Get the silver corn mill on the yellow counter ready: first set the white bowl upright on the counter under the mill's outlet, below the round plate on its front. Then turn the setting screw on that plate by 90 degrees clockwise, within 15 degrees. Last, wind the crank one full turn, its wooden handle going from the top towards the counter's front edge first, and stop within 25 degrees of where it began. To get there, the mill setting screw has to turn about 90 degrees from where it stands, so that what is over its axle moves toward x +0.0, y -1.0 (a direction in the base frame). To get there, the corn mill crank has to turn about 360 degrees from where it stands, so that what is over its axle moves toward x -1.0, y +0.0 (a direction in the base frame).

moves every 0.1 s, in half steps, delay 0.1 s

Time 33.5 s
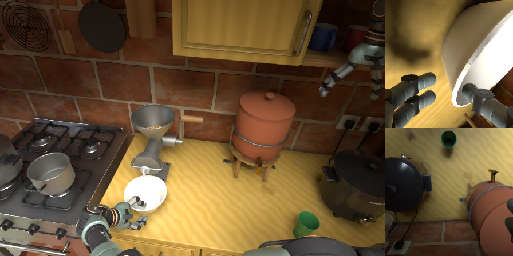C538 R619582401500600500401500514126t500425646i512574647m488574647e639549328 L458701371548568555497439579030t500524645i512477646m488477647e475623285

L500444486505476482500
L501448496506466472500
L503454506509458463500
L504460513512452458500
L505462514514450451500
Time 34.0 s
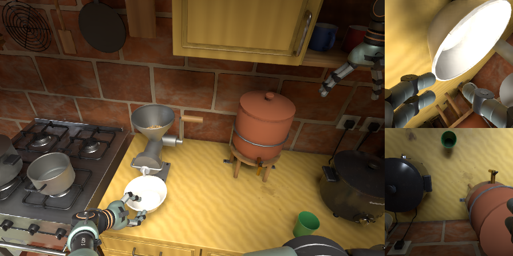C538 R619583401500600500401500514126t500425646i512574647m488574647e639549328 L457688370545557569467439572030t500524645i512477646m488477647e466608275

L505458517515450444500
L504454518517450437500
L505456520521452432500
L507458519522458434500
L505462517522466440500
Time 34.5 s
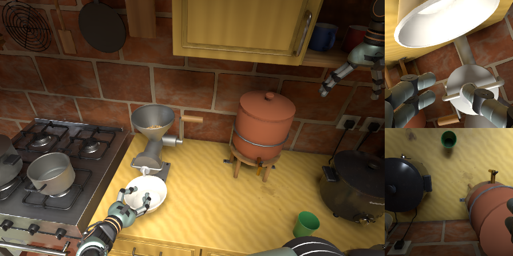C538 R619582401500600500401500514126t500425646i512574647m488574647e639550328 L457677376529525592414465537030t500524645i512477646m488477647e466608269

L504466513521474449500
L504476510516484465500
L504486504509492480500
L503492500504496490500
hold
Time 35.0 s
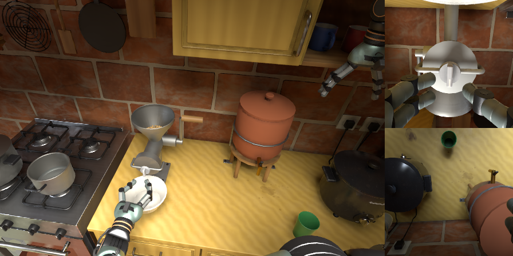C538 R619583401500600500401500514126t500425646i512574647m488574647e639550328 L458670380515501599401499515030t500524645i512477646m488477647e470616266

hold
L501496501t500498500i500501500m500501500
L503496509t500496499i500503499m500503499
L505496517t500497500i500503500m500503500
L507498524t500498500
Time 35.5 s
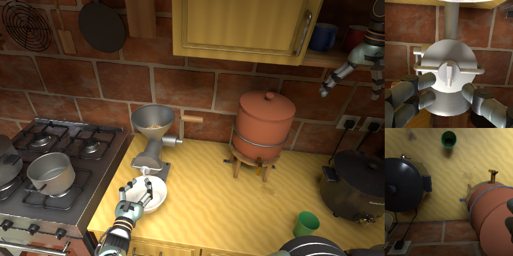C538 R619582401500600500401500514126t500425646i512574647m488574647e639550328 L458670381514500599401501514028t500523645i512478646m488478646e471617267

L507500530t500493498i500505499m500505499
L507498530t500499500i500501500m500501500
L505498523t500494499i500504499m500504499
L504496516t500501501i500500501m500500501
L504496510t500496499i500503499m500503499
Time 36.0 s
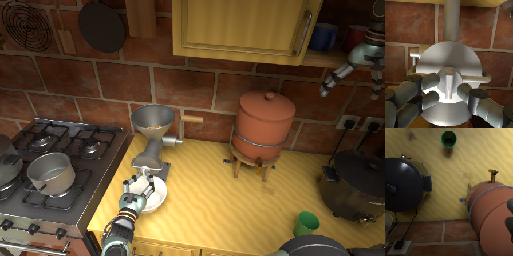C538 R619583401500600500401500514126t500425646i512574647m488574647e639550328 L459670389514500599401500514018t500517644i512482646m488482646e475624271

L503496503t500498501i500503501m500503501
L503496500i500504500m500504500
Lt500498501i500503501m500503501
Lt500497500i500504500m500505500
L501496496500500503500t500496500i500504500
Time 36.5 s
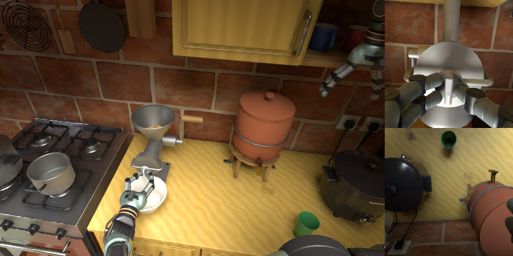C538 R619582401500600500401500514126t500425646i512574647m488574647e639549328 L459670391514500599401500514012t500515645i512486646m488486646e475624272

L501496496501500507500t500496500i500505500m500505500
L503496497503500511500t500498500i500505500m500501500
L503496497504500521500t500497499i500503499m500503499
L503496497505500534500t500492496i500506497m500506497
L501496499506500544500t500488494i500509495m500509496
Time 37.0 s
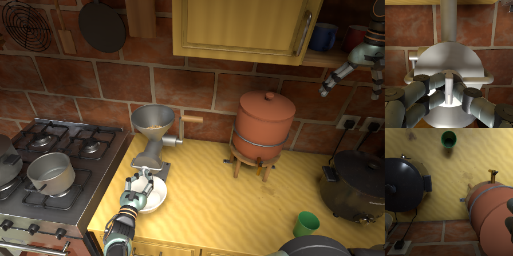C538 R619582401500600500401500514126t500425646i512574647m488574647e639550328 L459670391514500599402488514006t500512646i512489647m488489647e475624272

L501496499506500550500
L501496496508500551500t500488495i500510496m500509497
L501496496509500553500
L501498496509500553500
L501496496509500553500
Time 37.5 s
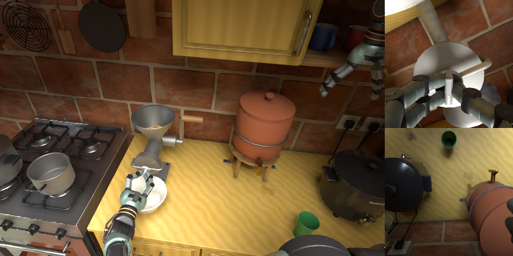C538 R619583401500600500401500514126t500425646i512574647m488574647e639550328 L459670391514500599416448512004t500511645i512489646m488490646e475624272

L503496497507498554500
L503496497507498554500
L501496496509500553500
L503498497509500553500
L503498497507500554500
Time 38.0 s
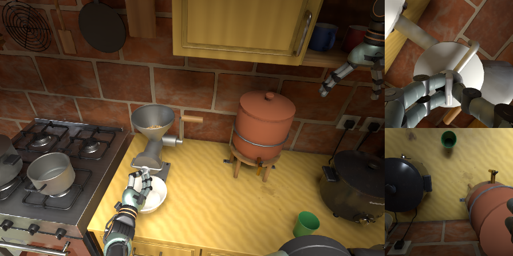C538 R619583401500600500401500514126t500425646i512574647m488574647e639550328 L459670391514500599450414507004t500511645i512489646m488490646e475624272

L503496497506500552500
L503496497506500544500
L503498497506500538500t500491496i500507497m500506497
L503498497505500528500t500497499i500502499m500502499
L501498496503500517500t500501500i500499500m500499500
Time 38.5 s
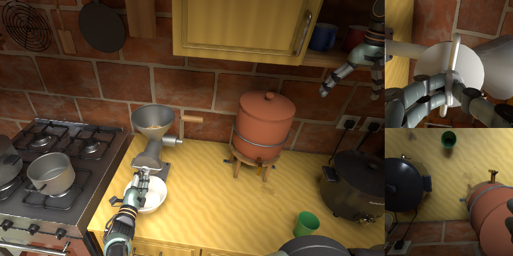C538 R619583401500600500401500514126t500425646i512574647m488574647e639550328 L459670391514500599495400501005t500511645i512489646m488491646e475624272

L503496497501500507500t500502500i500498500m500498500
L503496497500500503500t500503500i500497500m500496500
Lt500504500i500496500m500495500
Lt500507500i500494500m500492500
Lt500507500
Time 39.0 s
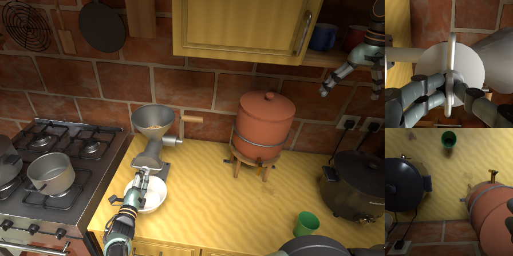C538 R619583401500600500401500514126t500425646i512574647m488574647e639549328 L459670391514500599500400500011t500515646i512486646m488487646e475624272

Lt500507500i500496500
L501496496t500504500i500496500m500496500
L502496490t500508500i500490500m500490500
L500496480m500491500
L499496470501500499500
